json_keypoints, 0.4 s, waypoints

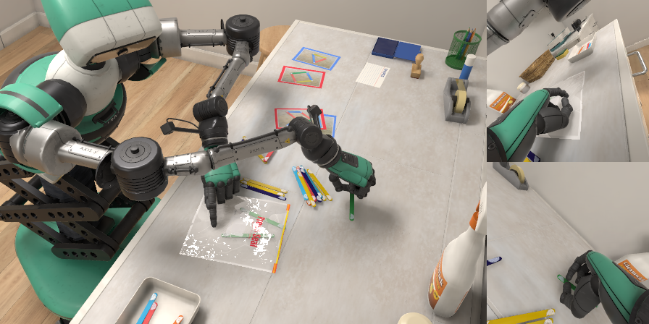R 803 29 30, 10 8 -99, 95 28 12, 0, tips 18 35 107, 19 55 109, 7 44 66, -10 42 59, -21 41 54. L 521 -104 -6, 13 -20 -97, -55 80 -24, 0, tips 32 -78 94, 29 -110 121, 6 -40 64, -10 -38 58, -22 -38 55. Camera 856 -777 821, -27 68 -68, 92 38 2
{"right": {"points": [790.3, 20.1, 149.2, 793.1, 26.4, 29.0, 812.2, 32.1, 31.4], "thumb": [17.7, 35.4, 106.6], "index": [19.0, 54.8, 108.7], "middle": [6.5, 43.7, 66.2], "ring": [-9.8, 41.9, 59.2], "little": [-21.3, 40.7, 53.8]}, "left": {"points": [505.5, -79.3, 110.1, 515.2, -95.5, -8.9, 526.3, -111.5, -4.1], "thumb": [32.3, -77.7, 94.1], "index": [29.0, -110.1, 120.9], "middle": [5.6, -40.2, 63.7], "ring": [-9.8, -37.6, 58.3], "little": [-22.2, -37.6, 55.0]}}

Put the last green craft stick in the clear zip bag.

{"right": {"points": [782.9, -30.0, 163.6, 793.9, -12.3, 45.0, 814.1, -17.0, 48.0], "thumb": [17.6, 38.9, 105.2], "index": [19.6, 50.7, 106.4], "middle": [6.4, 43.7, 67.0], "ring": [-10.0, 41.3, 59.8], "little": [-20.9, 40.7, 53.7]}, "left": {"points": [506.0, -80.1, 109.2, 515.5, -95.8, -9.8, 526.6, -111.7, -5.1], "index": [28.0, -107.5, 122.2], "middle": [5.4, -40.5, 64.5], "ring": [-9.9, -38.2, 58.2], "little": [-21.8, -37.7, 55.5]}}
